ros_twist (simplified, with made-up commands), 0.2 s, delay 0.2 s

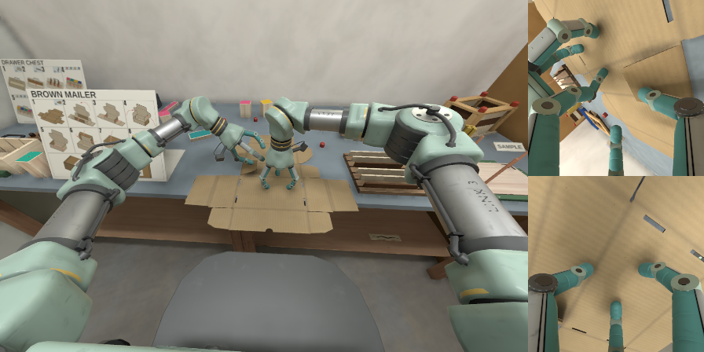R 531 -22 18, -1 0 -100, -100 -2 1, 68, tips 0 -42 147, 36 21 147, -36 21 147. L 610 54 67, 0 -74 -67, -4 67 -74, 68, tips 0 41 146, 36 -21 147, -36 -21 147. Base. Head 3 45. Camera 105 5 466, 71 4 -71, 5 -100 0

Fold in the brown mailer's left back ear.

right_twist: {linear: {x: 0.000, y: 0.000, z: 0.000}, angular: {x: 0.00, y: 0.00, z: 0.00}}
right_gripper: {position: 0.068}
right_thumb: {thumb_x: 0.000, thumb_y: 0.000, thumb_z: 0.000}
right_index: {index_x: 0.000, index_y: 0.000, index_z: 0.000}
right_middle: {middle_x: 0.000, middle_y: 0.000, middle_z: 0.000}
left_twist: {linear: {x: -0.005, y: 0.098, z: 0.137}, angular: {x: 0.00, y: 0.00, z: 0.00}}
left_gripper: {position: 0.067}
left_thumb: {thumb_x: 0.000, thumb_y: 0.000, thumb_z: 0.000}
left_index: {index_x: 0.000, index_y: 0.000, index_z: 0.000}
left_middle: {middle_x: 0.000, middle_y: 0.000, middle_z: 0.000}
cmd_vel: {linear: {x: 0.000, y: 0.000}, angular: {z: 0.00}}
head: {pan: 0.00, tilt: 0.00}
